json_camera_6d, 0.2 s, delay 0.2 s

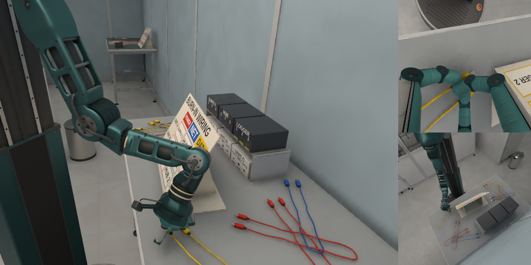R -91 267 753, -25 69 68, 39 -57 72, 14, tips 0 -15 137, -9 -5 126, -18 10 138. Base. Camera 596, 3 -90 -42
{"arm": {"position": [-0.091, 0.267, 0.753], "rotation": [-0.888, -0.443, 0.121, 0.385, -0.573, 0.723], "gripper": 0.014, "thumb": [0.000, -0.015, 0.137], "index": [-0.009, -0.005, 0.126], "middle": [-0.018, 0.010, 0.138]}, "base": [0.000, 0.000, 0.000]}

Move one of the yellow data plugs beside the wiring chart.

{"arm": {"position": [-0.118, 0.248, 0.775], "rotation": [-0.780, -0.522, 0.347, 0.619, -0.554, 0.557], "gripper": 0.000, "thumb": [0.000, -0.008, 0.133], "index": [-0.005, -0.003, 0.131], "middle": [-0.006, 0.003, 0.131]}, "base": [0.000, 0.000, 0.000]}
